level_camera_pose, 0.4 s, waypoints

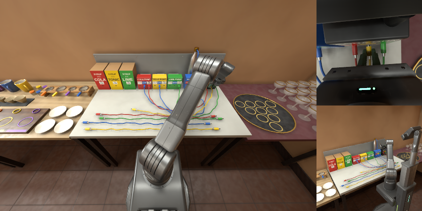R 463 548 768, -1 91 41, 100 1 2, 14. Base. Head 0 46. Camera 600, 0 72 70, 100 0 0
R616637442499591541600501502014 B500500500 E500500

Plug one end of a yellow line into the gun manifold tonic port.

R616638446499590545600500501000
